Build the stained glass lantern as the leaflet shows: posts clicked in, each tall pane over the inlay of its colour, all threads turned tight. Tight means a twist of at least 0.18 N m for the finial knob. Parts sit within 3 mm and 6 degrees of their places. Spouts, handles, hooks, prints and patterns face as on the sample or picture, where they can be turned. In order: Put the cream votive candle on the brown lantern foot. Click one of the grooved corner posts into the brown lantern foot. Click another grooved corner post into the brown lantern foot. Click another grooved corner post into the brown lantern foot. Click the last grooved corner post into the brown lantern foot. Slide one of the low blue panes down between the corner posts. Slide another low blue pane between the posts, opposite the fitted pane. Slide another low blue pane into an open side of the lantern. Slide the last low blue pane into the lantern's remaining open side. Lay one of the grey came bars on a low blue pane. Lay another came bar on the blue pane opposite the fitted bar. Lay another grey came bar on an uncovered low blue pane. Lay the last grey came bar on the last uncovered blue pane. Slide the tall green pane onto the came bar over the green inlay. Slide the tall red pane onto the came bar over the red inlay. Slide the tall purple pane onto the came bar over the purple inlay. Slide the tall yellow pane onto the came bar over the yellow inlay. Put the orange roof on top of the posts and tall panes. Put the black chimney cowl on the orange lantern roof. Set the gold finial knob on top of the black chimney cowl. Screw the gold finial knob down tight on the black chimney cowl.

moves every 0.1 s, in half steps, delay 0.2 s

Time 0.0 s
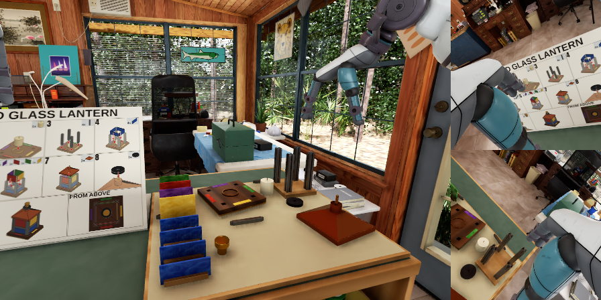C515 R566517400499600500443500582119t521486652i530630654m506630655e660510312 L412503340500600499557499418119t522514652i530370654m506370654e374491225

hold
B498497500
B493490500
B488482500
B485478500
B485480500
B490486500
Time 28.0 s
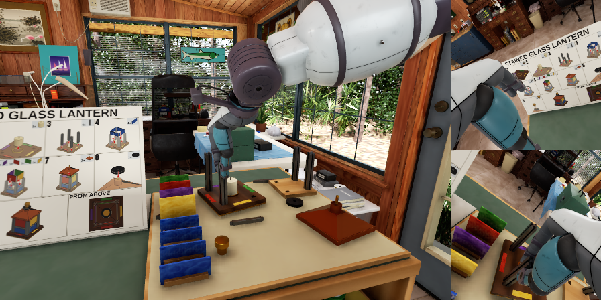C515 R498547383500600505471495596000t522543652i525571655m509556579e615460335 L409491314500600499557500418119t522514652i530370654m506370654e378490202

hold
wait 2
R502532504
R502534504
hold
R502534504
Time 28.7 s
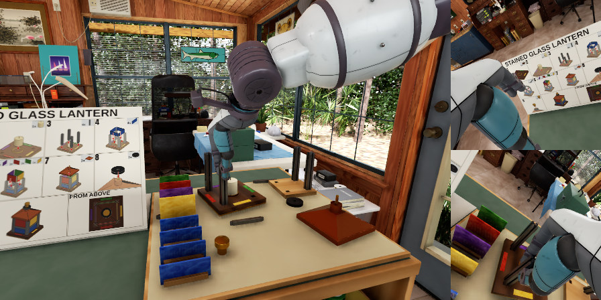C515 R498548383500600505471495596000t519543652i525571655m509556579e615460336 L409491314500600499557500418119t522514652i530370654m506370654e378491202

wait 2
R502524504t507534485i507463481m500500499
R502514504t506528490i506469486
R502508504t505522492i504474489
R501504502t504516495i503481493
R501502502t501506498i500494498
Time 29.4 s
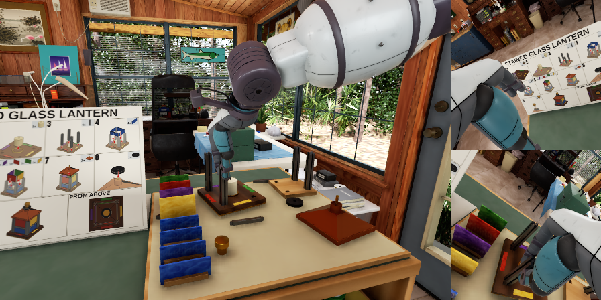C515 R498548383500600505471496596001t519543652i524571655m509556578e615460336 L409491314500600499557499418119t522514652i530370654m506370654e378491202

Rt498500500i493500500
Ri498501500
Rt501501500i499501500
Rt501500499i499501499
Rt501498499i499503499
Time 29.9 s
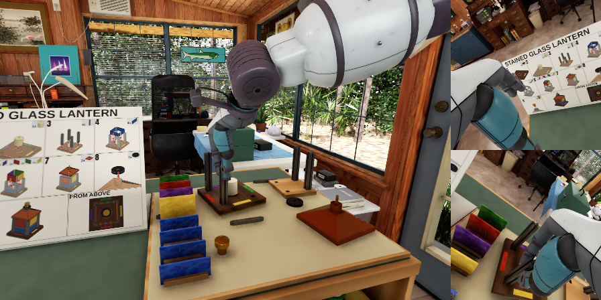C515 R498548383500600504471496596004t518540653i525573656m509556578e615460335 L409491314500600499557499418119t522514652i530370654m506370654e378490202

Rt501494500i498508499m500499504
Rt502492500i499510499m500499505
Rt502494501i499506500m500499510
Rt502499501m500501506
Rm499501505
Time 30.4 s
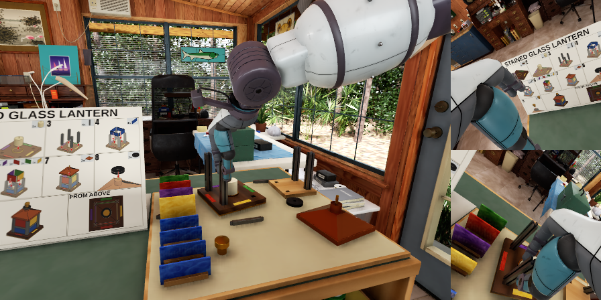C515 R499548383500600504471496596014t520534652i523581654m509555582e615460335 L409491314500600499557499418119t522514652i530370654m506370654e378490202

R500496500m499500503
R499480498t500501500m500500503
R500460500m500500503
R503446501
R511442503m500500502
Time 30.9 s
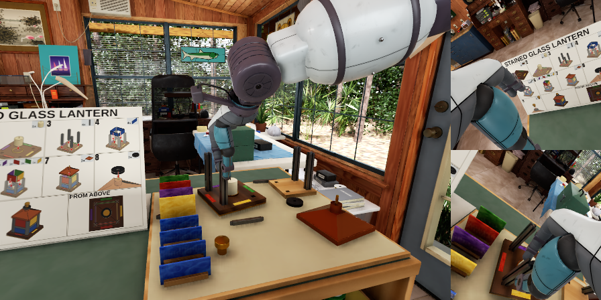C515 R498545383500600504471496596014t521534653i523582655m509555590e615459335 L409491315500600499557499418119t522514652i530370654m506370654e378490202

R541456517500504500500
R572476530500506500500m500499502
R587492538498506501500e579540488
R591496540500506500500
R591498540500506500500
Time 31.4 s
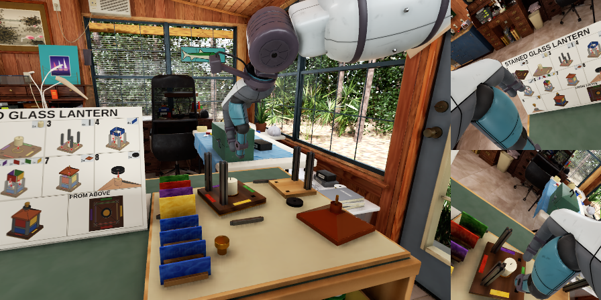C515 R507534387500600504473496596014t521534653i523582655m509555592e624459330 L409491314500600499557499418119t521514652i530370654m506370654e378491202

R589496537500506500500
R589498537500506500500
R589498537500506500500
R590498539500506500500
R588496540502506499500
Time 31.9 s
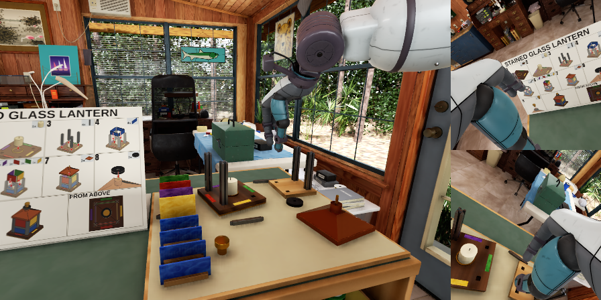C515 R534533398499600504479496598014t521534653i523582655m509554593e645472326 L409491314500600499557499418119t522514652i530370654m506370654e378490202

R585498537502506499500e550562483
R576500533500504500500
R558510524500504500500
R537518515
R517514507
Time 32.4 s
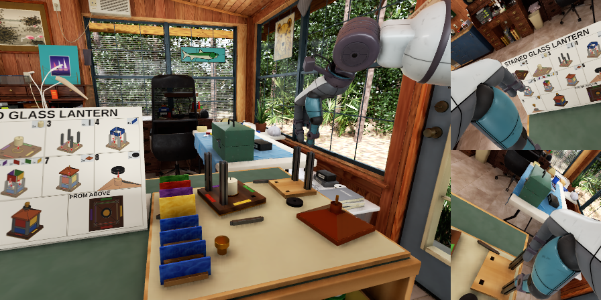C515 R556533408498600504483496599014t521534653i523582655m509554593e660488320 L409491314500600499557499418119t522514652i530370654m506370654e378490202

hold
hold
hold
R500518500
R500536500t500501500i500499500
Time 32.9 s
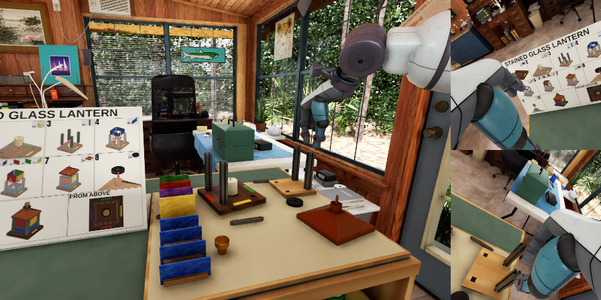C515 R560535409499600505484495599014t521534653i523582655m509554593e663492319 L409491314500600499557499418119t522514652i530370654m506370654e378490202

R500548500t500505500i500496500
R500548500
R500542500t500504500i501495500
R500530500t500504500i501495500
Rt500504500
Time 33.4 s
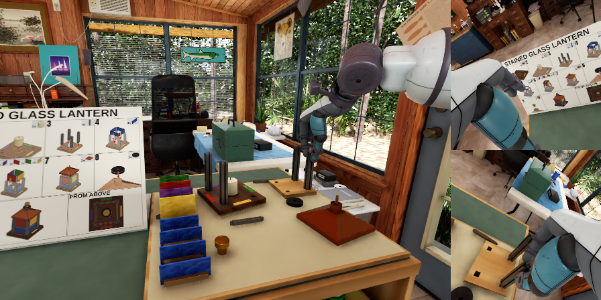C515 R560544409499600504484495599009t521538653i523579655m509554593e663495319 L409491314500600499557499418119t522514652i530370654m506370654e378490202

R500504500t500504500i500496500
Rt500499500i500498500
R500500500t500504499i500495499m500500499
R500496500t501510497i502491497m500500496
R500482500t501515495i502487495
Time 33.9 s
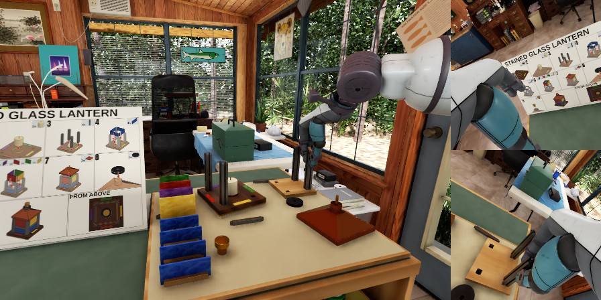C515 R560548409499600505484495599004t521540653i524575655m509554593e664497319 L409491314500600499557499418119t522514652i530370654m506370654e378490202

R496464500m500500496
R471458501500498500500i502487496m500500496
R444466505500494500500m500500496
R421482508499490498500m500500496
R405492509500488500500t502513497m500500496
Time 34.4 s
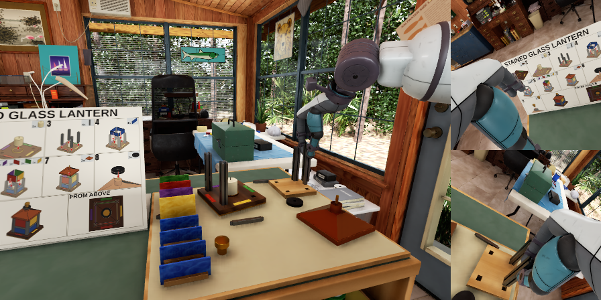C515 R556541409498600504483495598001t521543652i524573654m509554587e662492320 L410491314500600499557499418119t522514652i530370654m506370654e378490202

R399498510500486500500
R401500509501486502500m500500496
R401498509501488502500e423464534
R403498508501488502500e422470532
R408500510501488502500m500501498
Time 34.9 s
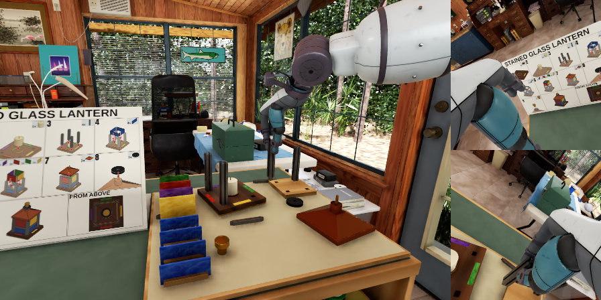C515 R530540412499600504472496596001t521543653i524573655m509554582e642473329 L409491314500600499557499418119t522514652i530370654m506370654e378490202

R416500508501490502500
R437510506501492502500
R462516504501494502500
R486514503
hold
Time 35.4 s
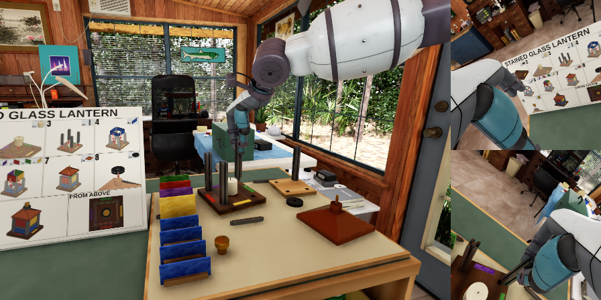C515 R509541414499600504463496593001t521543653i524573655m509555579e622466336 L409491314500600499557499418119t522514652i530370654m506370654e378490202

R502500499
hold
hold
R501502497502504499500
R503504496503506501500
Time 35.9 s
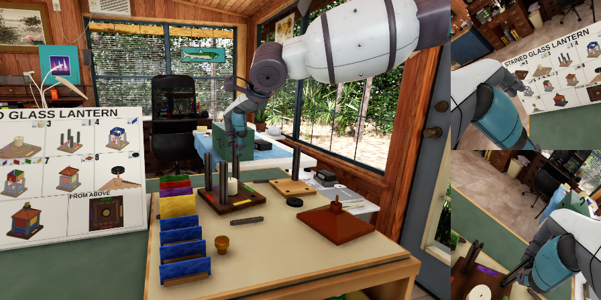C515 R508542414498600504462496593001t521543653i524573655m509555579e620466337 L409491314500600499557499418119t522514652i530370654m506370654e378490202

R501504497
R499504498500502500500
R500506500t503513496
R500508500
R500508500
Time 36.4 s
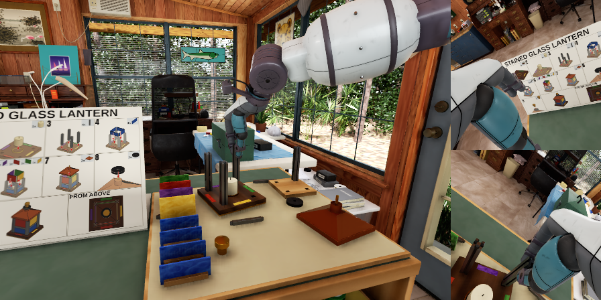C515 R508544413498600505465495594001t521543653i524573655m509555579e620466337 L409491314500600499557499418119t522514652i530370654m506370654e378491202

R500508500
hold
hold
hold
R500502500500504500500t504524491i504477491m500500501
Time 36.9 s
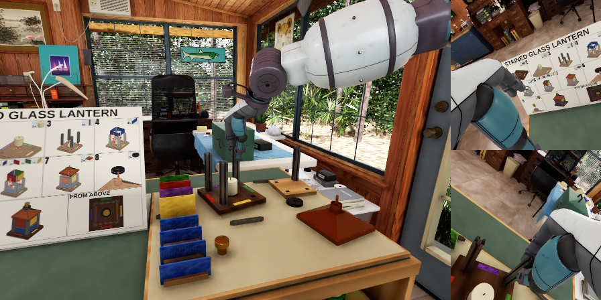C515 R508545414498600505465495594001t522543653i524573655m509555579e620467337 L409491314500600499557499418119t522514652i530370654m506370654e378491202

R500504500500508500500t506537483i507464482
R499506498500506500500t506540480i507460479
R499508498t506540481m500500499
R500512500i508460479
R500514500t507539481
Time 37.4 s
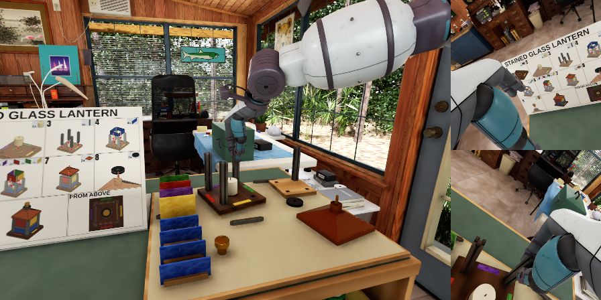C515 R508546413498600505469495595000t521545652i525573655m509555580e619466337 L409491314500600499557499418119t522514652i530370654m506370654e378490202

R500520500
R501526502
R503532501
R504536503t506539481
hold
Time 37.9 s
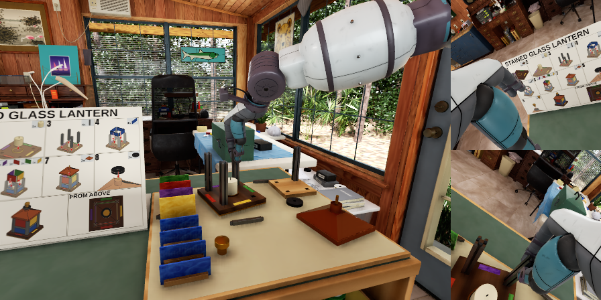C515 R507547413498600506469493595000t521545652i524573655m509555579e619467338 L409491314500600499557500418119t522514652i530370654m506370654e378490202

hold
hold
R502524504t506537483i508461481
R502514504t505531487i506467485m500501499
R502508504t504524491i505473489
R502504504t503517494i503481493
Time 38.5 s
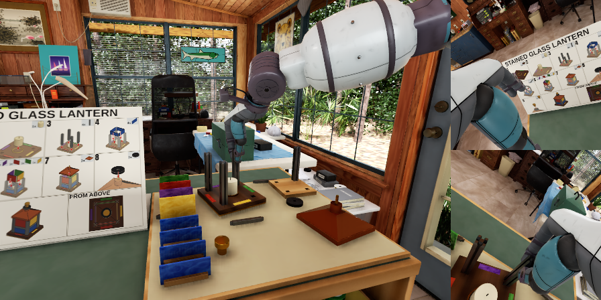C515 R507547413498600506469493595000t520545652i524573655m509555579e619467338 L409491314500600500557500418119t522514652i530370654m506370654e378491202

R501504502499500498500t500506498i500493498m500499500
Rt499501500i499500500m500499501
R500502500t500501500i500501500
Rt500501500i500501500
R501504502t500501499i500501500
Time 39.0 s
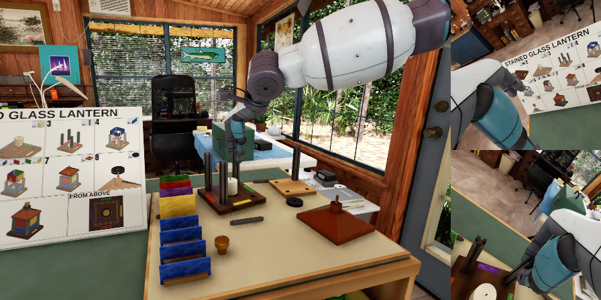C515 R508547413499600505469494595002t520543653i524574655m509556578e618466338 L409491314500600499557499418119t522514652i530370654m506370654e378491202

Rt500498499i499503500
Rt501493499i499507499m500500502
Rt501491500i499507500m500497505
Ri499504500m500499509
Rt501497501i500501500m500500505
Rt500500501m500500503
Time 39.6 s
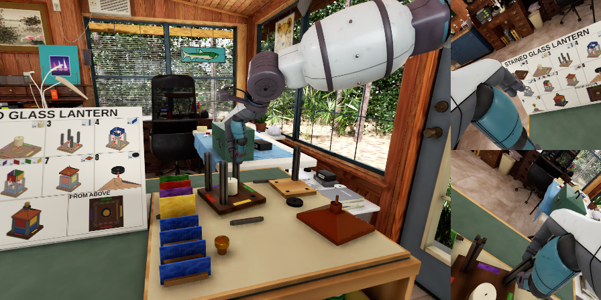C515 R508547414499600505469495595011t521537652i523581654m509555581e618466338 L409491314500600499557499418119t522514652i530370654m506370654e378490202

R500496500m500500503
R500478500t500501500m500500503
R502458499m500500503
R510444502500502500500m500500503
R523442506m500500503
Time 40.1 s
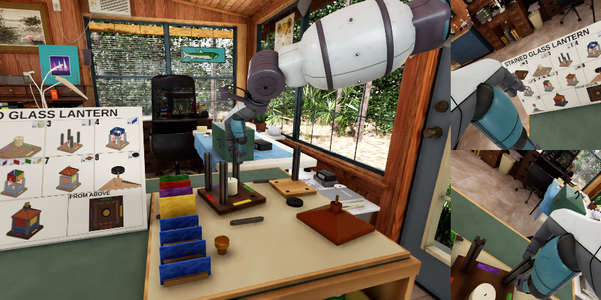C515 R508546414499600505469495595014t521534653i523582655m509554589e619466337 L409491315500600499557499418119t522514652i530370654m506370654e378491202

R553460515500506500500
R585480524500508500500m500501502
R600494527498510501500
R601496529498510501500e569538482
R598496528500510500500e567540481
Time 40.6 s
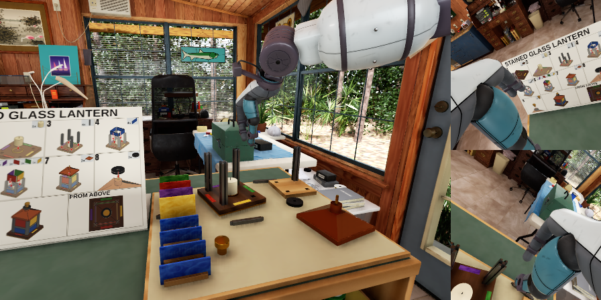C515 R519534416499600506473494596013t521534653i523582655m509554592e627465333 L409491314500600499557499418119t522514652i530370654m506370654e378491202

R597496526499510498500e562540481
R593496523499508498500e555536480
R585500524500508500500
R563510517500506500500
R540518511499504498500
